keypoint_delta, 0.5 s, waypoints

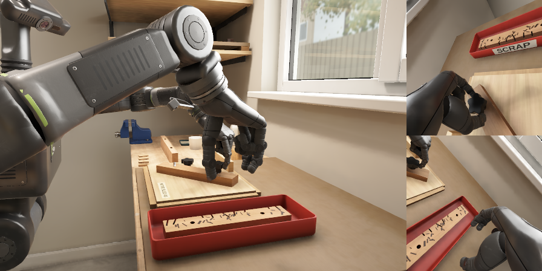R 47 137 443, 0 100 0, 85 0 53, 63, tips 15 8 124, 24 85 126, 6 85 125, -10 40 66, -21 39 59. L 40 220 750, 1 100 -1, -79 1 61, 22, tips 17 -22 124, 15 -72 125, 7 -45 63, -10 -43 56, -22 -41 51. Base. Camera 332, 0 18 98, 100 0 0

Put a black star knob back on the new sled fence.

R500500500497500498504500503t500500500i500500500m500500500r500500499l500500500 L500500501495500503503500496t500503500i500497500m500500500r499500500l501501501 B500500500
